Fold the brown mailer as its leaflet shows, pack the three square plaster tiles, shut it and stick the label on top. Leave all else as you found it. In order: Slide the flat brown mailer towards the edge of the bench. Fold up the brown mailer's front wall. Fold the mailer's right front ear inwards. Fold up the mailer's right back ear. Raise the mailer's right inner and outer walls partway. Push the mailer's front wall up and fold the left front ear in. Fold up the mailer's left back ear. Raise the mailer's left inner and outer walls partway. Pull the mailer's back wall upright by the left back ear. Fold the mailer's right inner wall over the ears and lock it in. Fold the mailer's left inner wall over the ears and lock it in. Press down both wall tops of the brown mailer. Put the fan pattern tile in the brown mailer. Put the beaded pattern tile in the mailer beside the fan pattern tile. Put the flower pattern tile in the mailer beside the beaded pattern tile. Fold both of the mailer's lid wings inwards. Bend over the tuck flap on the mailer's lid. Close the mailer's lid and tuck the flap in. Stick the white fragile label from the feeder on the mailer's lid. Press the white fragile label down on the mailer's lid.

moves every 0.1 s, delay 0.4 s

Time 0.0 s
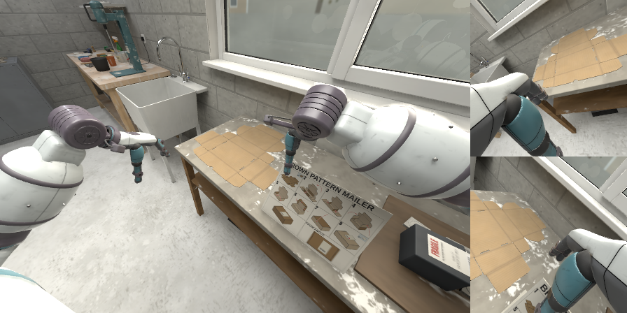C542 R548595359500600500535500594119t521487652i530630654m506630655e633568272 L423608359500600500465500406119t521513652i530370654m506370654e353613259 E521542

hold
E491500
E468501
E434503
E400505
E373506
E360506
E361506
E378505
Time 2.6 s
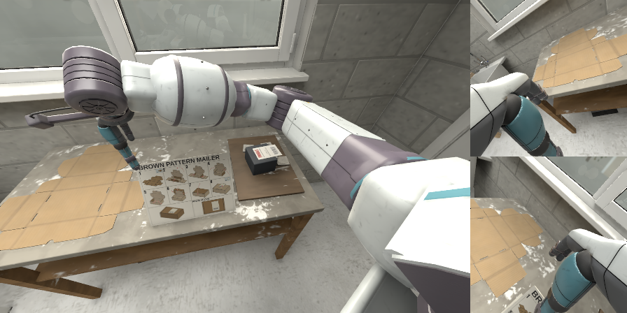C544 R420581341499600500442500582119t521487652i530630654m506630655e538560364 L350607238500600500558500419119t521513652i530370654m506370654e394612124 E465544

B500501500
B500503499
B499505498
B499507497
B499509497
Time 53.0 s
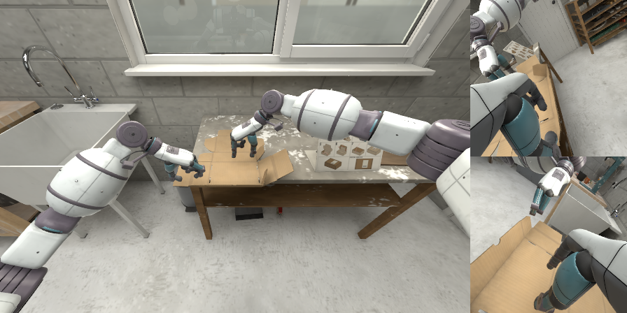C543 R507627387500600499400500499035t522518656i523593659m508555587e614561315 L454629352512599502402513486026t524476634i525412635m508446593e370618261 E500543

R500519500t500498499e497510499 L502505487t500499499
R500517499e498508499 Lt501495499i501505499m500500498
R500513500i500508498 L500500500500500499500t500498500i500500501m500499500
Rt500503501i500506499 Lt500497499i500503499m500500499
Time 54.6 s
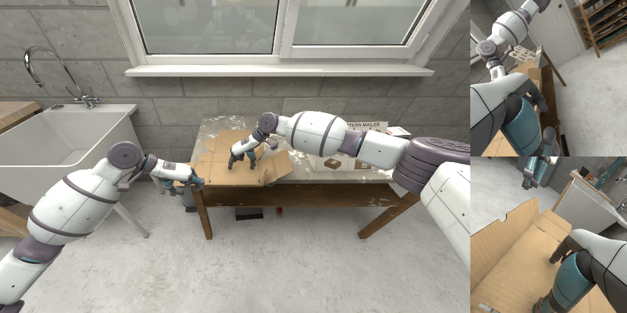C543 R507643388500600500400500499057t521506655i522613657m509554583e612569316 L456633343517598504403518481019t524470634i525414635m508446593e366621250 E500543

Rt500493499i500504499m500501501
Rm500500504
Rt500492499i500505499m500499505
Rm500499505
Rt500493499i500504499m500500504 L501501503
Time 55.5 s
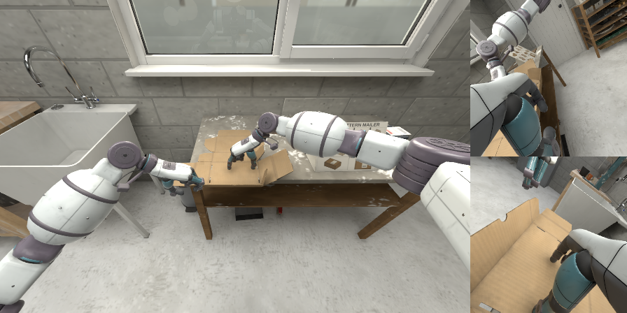C543 R507643388500600500400500499065t521500654i521617655m509554586e612569315 L456633343517598504403518481019t524470634i525414635m508446593e366621250 E500543

hold
Rm500500501 Li504507503m499502491
Li504512495
Ri500502500 Li504512494m500502492
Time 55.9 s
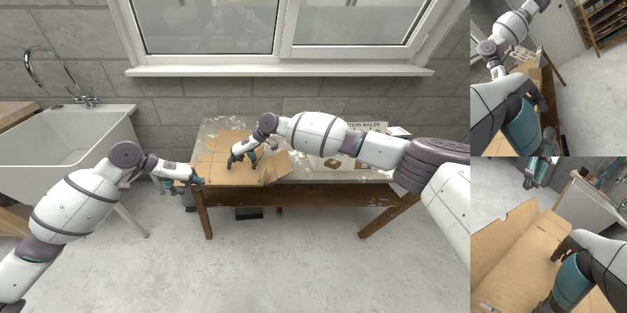C543 R507644387500600500400500499067t520499654i521618655m508554590e612569315 L456633343517598504403518481019t524470634i525414635m508446593e367621250 E500543

Li502512493m500503494
Li502511493
Rt501498500i501501500 Li501511492
Rt501500500i501499500m500500499 Li500510492
Rt501501500i501498500m500500497 Li499509491
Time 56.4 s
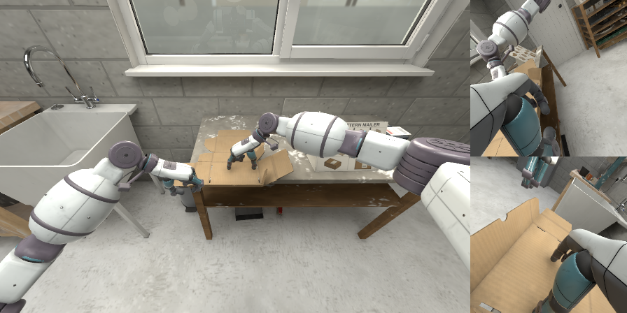C543 R507644387500600500400500499067t520499654i521618655m508554591e612569315 L456633343517598504403518481012t524470634i530426631m507448583e367621250 E500543

Rt501503500i501497500m500500496 Li499508491
Rt501502500m500500496 Li499508490
Rt501501500i501499500m500500496 Li499507490
Rt501500500m500500498 Li499506490
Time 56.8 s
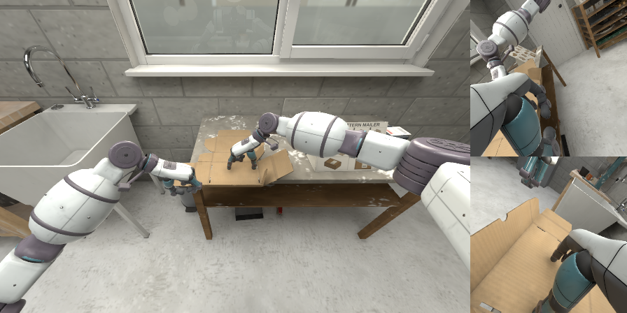C543 R507644387500600500400500499067t521499654i521618655m508554590e612569315 L456633343517598504403518481004t524470634i531440622m507450580e367621250 E500543

Rt501499500i500500501m500500501 L502503503i499505490
L511511507i499505490
Rt501498500i500501500m500500503 L521521512i500504490
Rm500500503 L526525516i500503490
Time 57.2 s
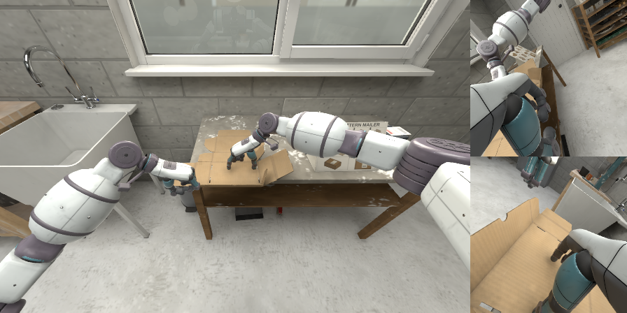C543 R507644387500600500400500499068t521498654i521618655m509554585e612569315 L456633343517598504403518481000t524470634i530449609m507450580e367621250 E500543

L523521518500500501500i500501492
Rm500500502 L512508521i500500494
L502496523i500498495
Rm500500501 L499488526500500500500i500498496
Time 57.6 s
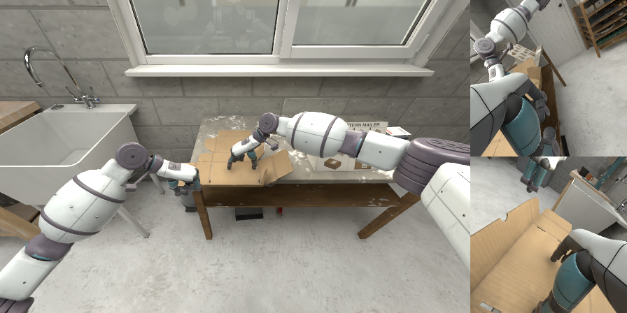C543 R507644387500600500400500499067t520498654i521618655m508554587e612569315 L462638346518598503403518481000t524470634i529455596m507450580e372625254 E500543

Ri501502500m500500501 L503488526i500498496
L509488525i500498496
Rm500500501 L515488522t500499499i501497496
L520490518i501497497
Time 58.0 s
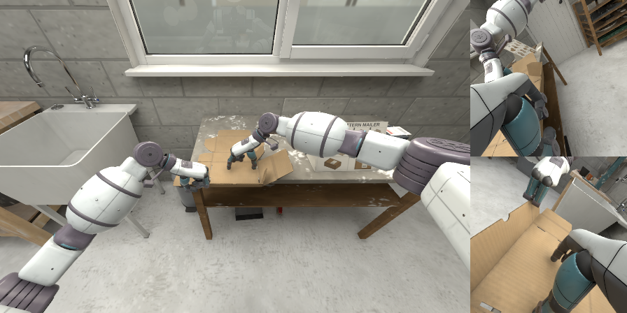C543 R507644387500600500400500499067t521499654i521618655m508554590e612569315 L466640354517599503403517482000t524470634i529455587m507450580e377625262 E500543

L523493515i500497497
L525497509i500497498
L526499504
L525502500
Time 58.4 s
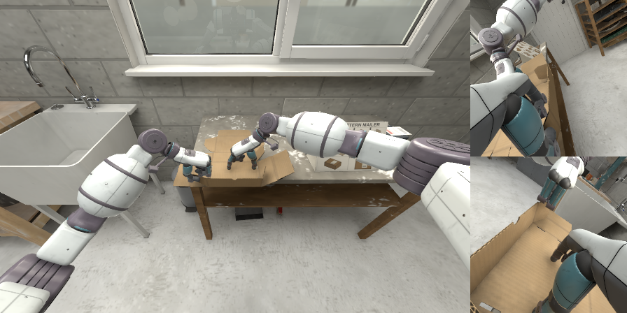C543 R507644387500600500400500499067t521499654i521618655m508554591e612569315 L470634363517599503403517482000t525471634i530451582m507450580e383623271 E500543

L522504497
L517506495
L513506495
L508505497
